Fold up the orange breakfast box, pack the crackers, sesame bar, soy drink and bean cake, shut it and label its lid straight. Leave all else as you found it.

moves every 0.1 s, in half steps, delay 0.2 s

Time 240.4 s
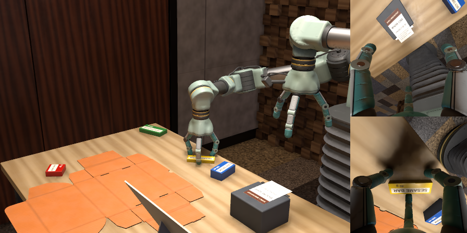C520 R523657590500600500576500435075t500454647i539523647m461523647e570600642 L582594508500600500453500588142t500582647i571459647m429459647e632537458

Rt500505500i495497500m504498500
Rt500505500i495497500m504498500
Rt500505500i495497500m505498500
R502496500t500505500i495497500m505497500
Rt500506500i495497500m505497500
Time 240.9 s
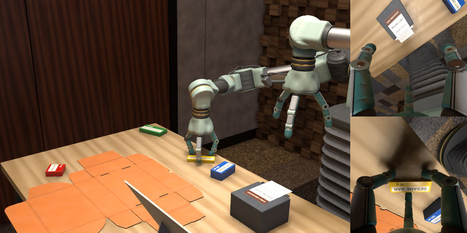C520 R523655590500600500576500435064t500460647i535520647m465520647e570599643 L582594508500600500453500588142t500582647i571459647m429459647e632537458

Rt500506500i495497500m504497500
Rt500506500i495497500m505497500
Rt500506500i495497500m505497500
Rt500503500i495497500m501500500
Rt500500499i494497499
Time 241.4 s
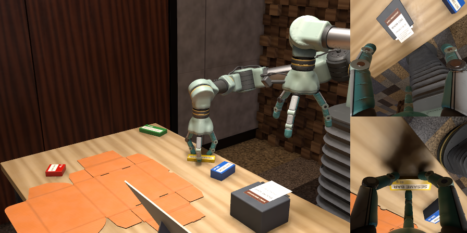C520 R523655590500600500576500435047t500470647i527515647m471516647e570599643 L582594508500600500453500588142t500582647i571459647m429459647e632537458

Ri494497499m500500499
Ri494497499
Ri494498499
Ri498500499m503499499
Rt500504499i494498497m507496498
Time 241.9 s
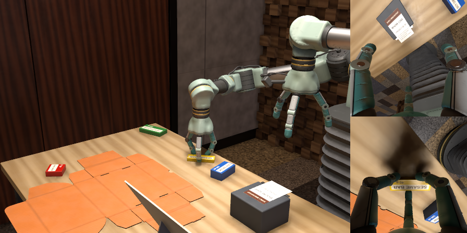C520 R523655590500600500576500435043t500471646i522511647m470517647e570599643 L582594508500600500453500588142t500582647i571459647m429459647e632537458

Rt500507498i490496496m512494497
Rt500508498i488495495m513493496
hold
hold
Ri492499497
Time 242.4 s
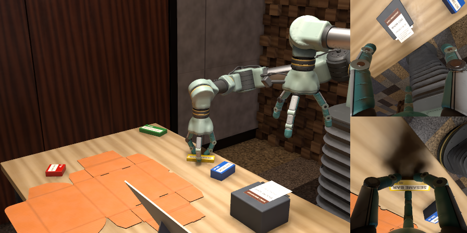C520 R523655590500600500576500435037t500475645i519508645m471516647e570599643 L582594508500600500453500588142t500582647i571459647m429459647e632537458

hold
hold
R502484500
R502472500
R502458500
R504452500
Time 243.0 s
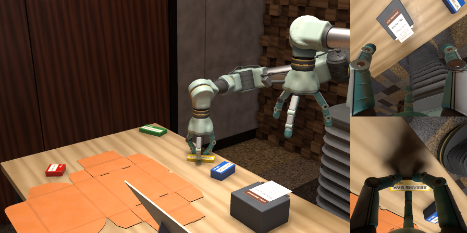C520 R523655590500600500576500435035t500476645i518506645m471516647e570599643 L582594508500600500453500588142t500582647i571459647m429459647e632537458

R504462500
hold
hold
hold
R502494498
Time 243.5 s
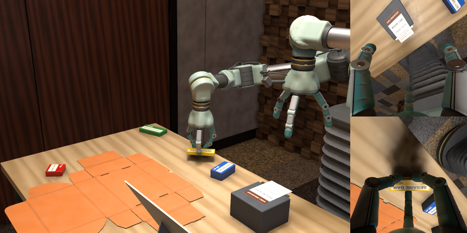C520 R523649590500600500576500435035t500476645i518506645m471516647e569595643 L582594508500600500453500588142t500582647i571459647m429459647e632537458

hold
R504496500500504502500
R509494507500522502500
R513494517500544500500
R518492523500560500500
R522492525500568500500
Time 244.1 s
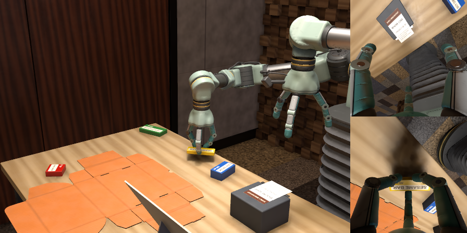C520 R523648590500600500574500433035t500476645i518506645m471516647e569595643 L582594508500600500453500588142t500582647i571459647m429459647e632537458

R522490527500572500500
R522492527500572500500
R520496525500570500500e516504523
R518504523500562500500
R513520515500544500500t500504499i491499497m513493496
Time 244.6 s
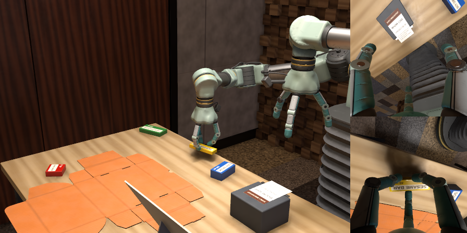C520 R526647596500600500534500406033t500476645i517506644m472516647e572597648 L582594508500600500453500588142t500582647i571459647m429459647e632537458

R511538509500526500500
R506542504
R504538502
R502522500
hold
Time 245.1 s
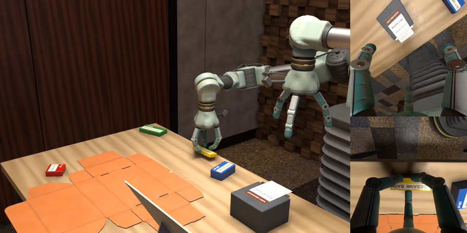C520 R528653598500600500510500401031t500477645i517504645m473515646e575599651 L582594508500600500453500588142t500582647i571459647m429459647e632537458

hold
hold
hold
Rt500502499i496500498m506497498
Rt500499500i500500501m501500500
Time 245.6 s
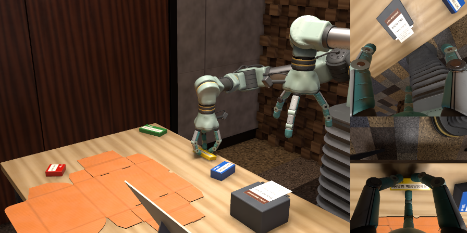C520 R528654598500600500510500400031t500478645i517504644m473515646e575601651 L582594508500600500453500588142t500582647i571459647m429459647e632537458

Rt500498500i501501500m499501500
Rt500497500i503502500m498501500
R504502500t500495501i504503501m497501500
Rt500489502i513509502m493504500
Rt500484502i515512502m490506500
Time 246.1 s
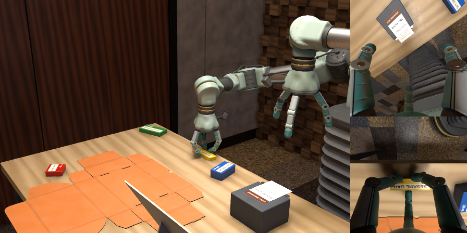C520 R528655598500600500510500400034t500477644i518504644m471517647e575601651 L582594508500600500453500588142t500582647i571459647m429459647e632537458

Ri512511501m492505500
Rt500494501i507508501m498501500
Rt500499500m503498500
Rm504497500
hold
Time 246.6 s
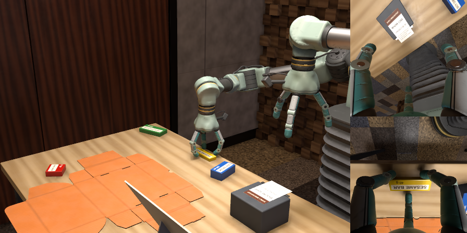C520 R528655598500600500510500400064t500461647i533518646m462522647e575601651 L582594508500600500453500588142t500582647i571459647m429459647e632537458

Rm502499500
Ri500501500
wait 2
R502468500
R502438500
R502414500
R504408500
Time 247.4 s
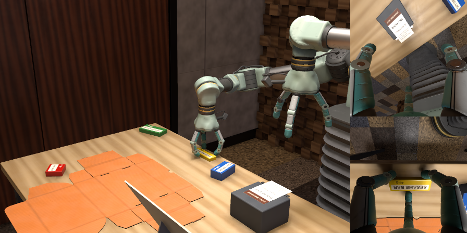C520 R528655598500600500510500400062t500461646i533519647m466519647e575601651 L582594508500600500453500588142t500582647i571459647m429459647e632537458

R504430500
hold
hold
hold
hold
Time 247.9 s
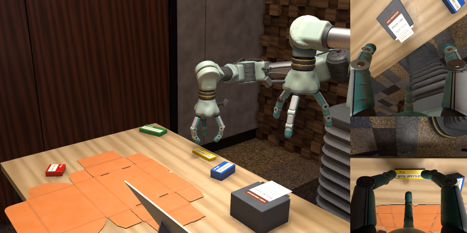C520 R528641599500600500510500400062t500461646i533519647m466519647e573594652 L582594508500600500453500588142t500582647i571459647m429459647e632537458

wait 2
L504498502502500500500
R502496498 L504498504504500500500
L505500508508498501500e500504496
L507500514512498501500e502504494
L507500518516498501500e503504492
L510500523522496501500e503506490
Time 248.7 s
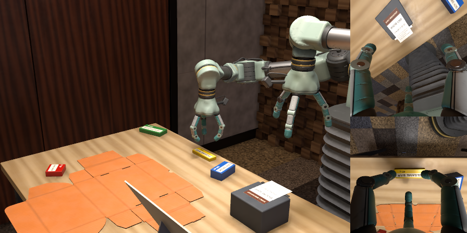C520 R528640598500600500510500401062t500461646i533519647m466519647e573593651 L582594508500600502452499588142t500582647i571459647m429459647e632537458

L508500530526494500500e505508488
L510498535530494498500e507510486
L511496541534492498500e509512481
L511490545540488497500e511512479
L509486550544484497500e512514475
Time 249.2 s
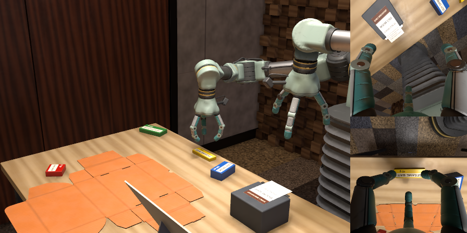C520 R528640598500600500510500401062t500461646i533519647m466519647e573593651 L583595514500599516450486586142t500582647i571459647m429459647e634538455

R504496500 L509478553550482497500e514516473
L508470556554478495500e516516471
L506462558558474494500e518518469
L500452556562468492500e520518469
L495442552565464490500e522522467
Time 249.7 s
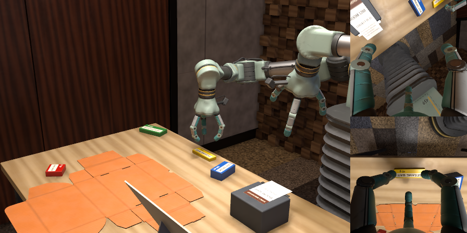C520 R528640598500600500510500401062t500461646i533519647m466519647e573593651 L584592524499590543442464573142t500582647i571459647m429459647e637539451

L487432547567458486500e524520466
L480422537571454481500e524524464
L471416524573448479500e526524464
L460412509575444475500e528528462
L451410491576438471500e530526464
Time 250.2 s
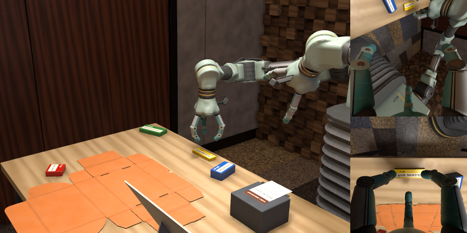C520 R528640598500600500510500401062t500461646i533519647m466519647e573593651 L582580536490564576424446536142t500582647i571459647m429459647e641542444

L442412472578434467500e532530462
L435420450578430463500e534532462
L427430427576426459500e534530464
L424446405575424455500e536532464
L424466385573422451500
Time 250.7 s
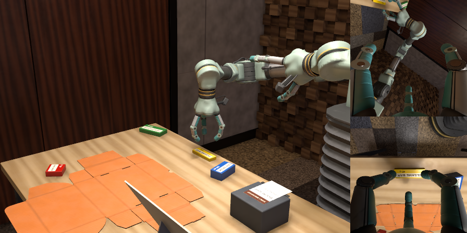C520 R528640598500600500510500401062t500461646i533519647m466519647e573593651 L572563535464526589412459476142t500582647i571459647m429459647e648546437

L429490368573420447500
L438512352569418445500e542526467
L452538341566418444500e540530469
L467564336562418440500e542530469
L485588335558418436500e540526473
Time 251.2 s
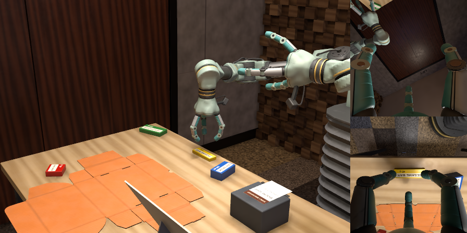C520 R528640598500600500510500401062t500461646i533519647m466519647e573593651 L556556512426505567434512426142t500582647i571459647m429459647e656551430

L505604337554420434500e540524475
L528620344548422433500e541522477
L551628352544424433500e543522477
L572630367538426433500e537522482
L588626380534430434500e537516484
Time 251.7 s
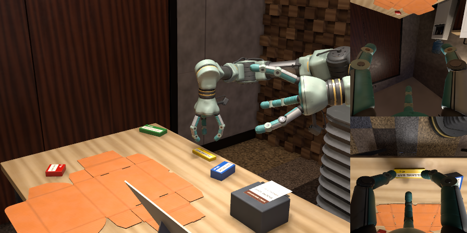C520 R528640598500600500510500401062t500461646i533519647m466519647e573593651 L551570483406520528488556418142t500582647i571459647m429459647e665556424

L601620395528436436500e535516486
L610610409524442436500e537510486
L615598424522448438500e533510488
L616582436518452443500e529508490
L617568446516458445500e526510492
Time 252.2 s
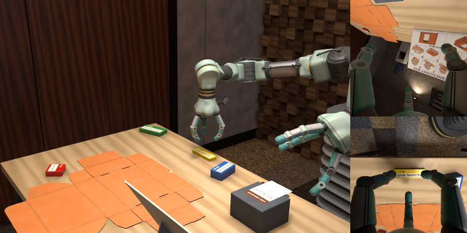C520 R528640598500600500510500401062t500461646i533519647m466519647e573593651 L568599455421560492554565446142t500582647i571459647m429459647e673560421

L614554459513462449500e524510492
L608542465511468451500e522512493
L600532473511472455500e518508495
L591522478509478459500e518504495
L583516485510482463500e512506497
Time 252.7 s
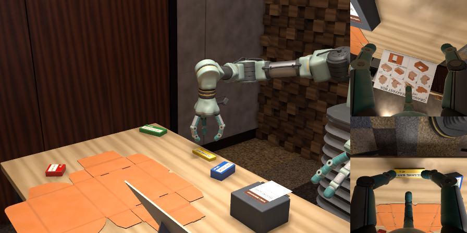C520 R528640598500600500510500401062t500461646i533519647m466519647e573593651 L591613444451585482586543473142t500582647i571459647m429459647e680562419

L575508489508486467500e512504497
L570506491506488472500e512504497
L562502492506490476500e508502499
L552500495505492478500e508502497
L544498495505494482500e504500500
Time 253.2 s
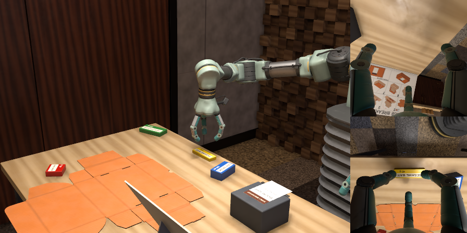C520 R528640598500600500510500401062t500461646i533519647m466519647e573593651 L606617441474595483596524486142t500582647i571459647m429459647e684563418

L536498498503496486500e502502500
L528498498503496490500e502504500
L520496499501498492500
L514498499
hold
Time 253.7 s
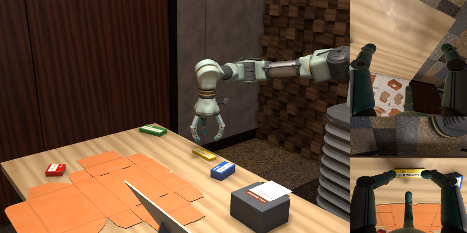C520 R528640598500600500510500401062t500461646i533519647m466519647e573593651 L616618440488598485599511491142t500582647i571459647m429459647e686563417

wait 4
L502496502
L504494502
hold
hold
hold
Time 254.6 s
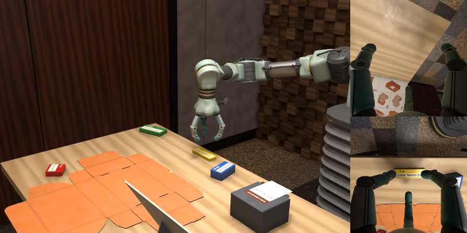C520 R528640598500600500510500401062t500461646i533519647m466519647e573593651 L618618440490598485599509492142t500582647i571459647m429459647e686563417

hold
B502495495
B507486486
B512475476
B517464466
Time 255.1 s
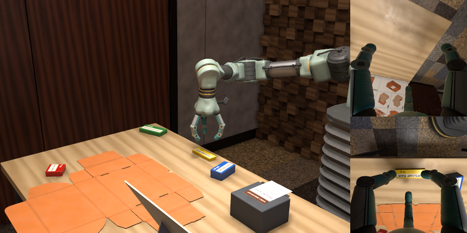C520 R528639600500600501509501400062t500461646i533519647m466519647e573593652 L616618441490598486599509491142t500582647i571459647m429459647e685563418

B521455457
B524448450
B525444445
B526441443
B526440442
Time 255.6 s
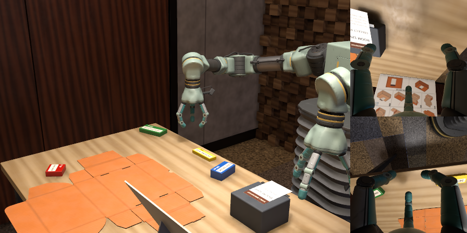C520 R516640639500600500494500400062t500461646i533520647m466519647e569593680 L579618468488598487597508476142t500582647i571459647m429459647e649563432

B526441443
B524445447
B522451453
B519459461
B515469469
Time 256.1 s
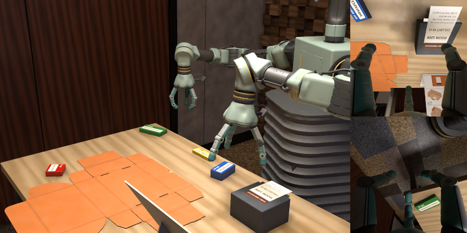C520 R510641694500600500474500404062t500461646i533520647m466519647e571593723 L537617514486598490590508457142t500582647i571459647m429459647e598563464

B510480479
B505490490
B505496495
B511494490
B520488480
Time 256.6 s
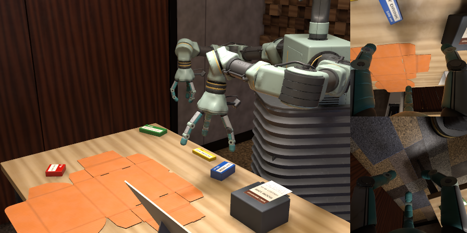C520 R512640716500600500466500406062t500461646i533520647m466519647e575593744 L524617534485598491586508449142t500582647i571459647m429459647e576563483

B529481470
L491500512499500498500 B537476462
B543471456
B548468451
B551466447
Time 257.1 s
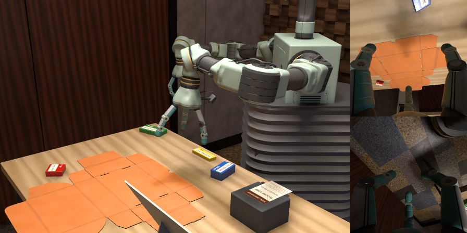C520 R508640736500600500456500410062t500461646i533520647m466519647e574593755 L501618554484598493580509441142t500582647i571459647m429459647e552563496

B552465445
B552465445
B550466447
B547468451
B542472457
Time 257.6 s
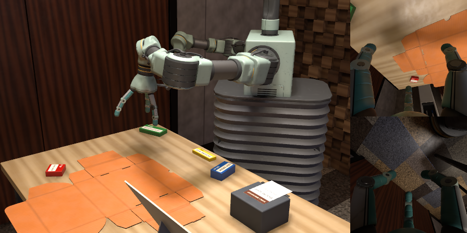C520 R508640776500600500440500420062t500461646i533520647m466519647e576593782 L465618600483599496567509426142t500582647i571459647m429459647e505563532

B536477463
L505496494 B528482471
B519488480
B510494490
hold
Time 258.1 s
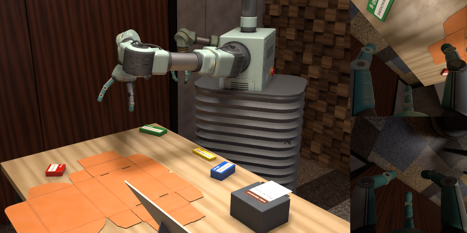C520 R512641806500600500429500430062t500461646i533520647m466519647e582593803 L446618636483599498556508418142t500582647i571459647m429459647e473563566

hold
hold
hold
hold
hold
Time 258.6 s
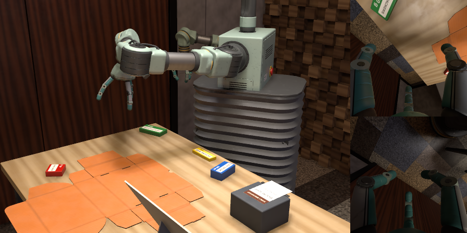C520 R513640807500600500428500430062t500461646i533520647m466519647e582593805 L445617638483598499556509417142t500582647i571459647m429459647e470563570

hold
hold
hold
hold
hold
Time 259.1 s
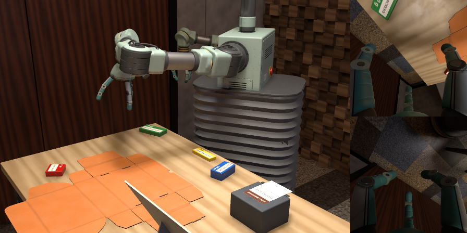C520 R513640807500600500428500430062t500461646i533520647m466519647e582593805 L445618639483598499556509417142t500582647i571459647m429459647e470563570

E502500
E514500
E535499
E563498
E592497
E619496
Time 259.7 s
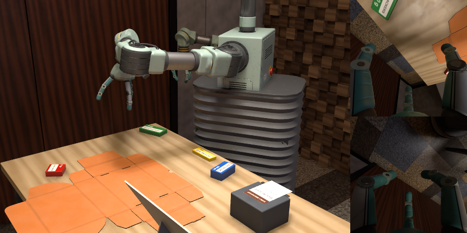C520 R513640807500600500428500430062t500461646i533520647m466519647e582593805 L445618639483598499556509417142t500582647i571459647m429459647e470563570

E641495
E657495
E668494
E672494
E670494
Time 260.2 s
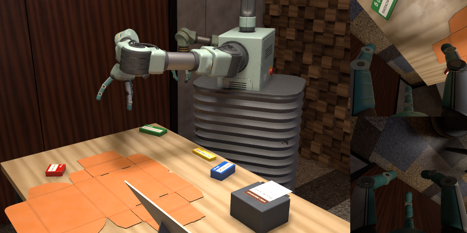C520 R513640807500600500428500430062t500461646i533520647m466519647e582593805 L445618639483598499556509417142t500582647i571459647m429459647e470563570

E662495
E647496
E626496
E600497
E571498
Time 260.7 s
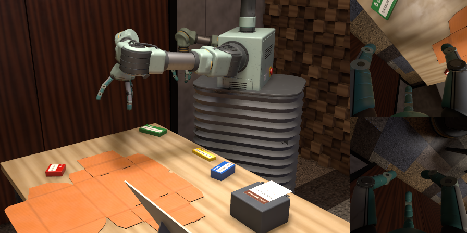C520 R513640807500600500428500430062t500461646i533520647m466519647e582593805 L445618638483598499555509417142t500582647i571459647m429459647e470563570

hold
hold
hold
hold
hold
